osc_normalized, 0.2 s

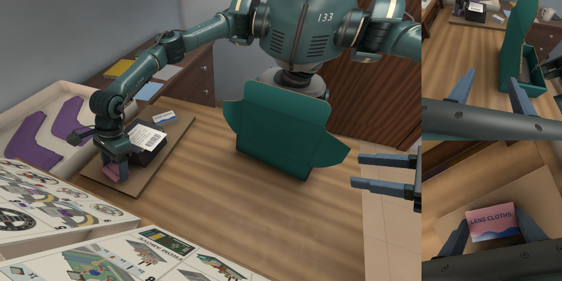R 693 -374 35, 32 -7 -94, -20 -98 0, 74. L 557 207 183, -17 -87 -46, -98 19 0, 55. Base. Camera 882 62 526, -60 -33 -73, -43 90 -5

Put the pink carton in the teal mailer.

[0.000, 0.000, 0.000, 0.000, 0.000, 0.000, -0.31, 0.000, 0.000, 0.000, 0.000, 0.000, 0.000, 0.00, 0.000, 0.000, 0.000]
